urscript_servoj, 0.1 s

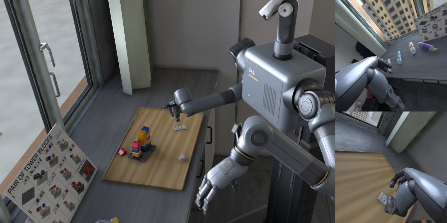R joints -31 19 3 121 -16 -94 96, 278 -488 91, 1 0 -100, -17 -99 0, 11, tips 18 27 107, 26 66 109, 6 44 74, -13 40 66. L joints 17 62 7 131 58 -97 36, 511 326 424, 0 0 -100, -100 0 0, 96, tips 17 13 122, 29 -106 123, 6 -107 125, -18 -107 121. Torso joints 735. Base. Camera 899 954 1240, -31 -76 -58, -91 42 -7
servoj([-0.5365, 0.3327, 0.0584, 2.1040, -0.2847, -1.6479, 1.6816]) # right
rq_move(225) # right
set_thumb([0.018, 0.027, 0.107]) # right
set_index([0.026, 0.066, 0.109]) # right
set_middle([0.006, 0.044, 0.074]) # right
set_ring([-0.013, 0.040, 0.066]) # right
servoj([0.2908, 1.0745, 0.1272, 2.2846, 1.0093, -1.6952, 0.6335]) # left
rq_move(0) # left
set_thumb([0.017, 0.013, 0.122]) # left
set_index([0.029, -0.106, 0.123]) # left
set_middle([0.006, -0.107, 0.125]) # left
set_ring([-0.018, -0.107, 0.121]) # left
set_torso([0.735])
set_base([0.000, 0.000, 0.0000])

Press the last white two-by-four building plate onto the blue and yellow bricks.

servoj([-0.5031, 0.2702, 0.0817, 2.0189, -0.3115, -1.6817, 1.7812]) # right
rq_move(202) # right
set_thumb([0.017, 0.021, 0.109]) # right
set_index([0.026, 0.072, 0.109]) # right
set_middle([0.006, 0.044, 0.075]) # right
servoj([0.2917, 1.0747, 0.1261, 2.2843, 1.0091, -1.6952, 0.6339]) # left
set_base([0.000, 0.000, 0.0003])
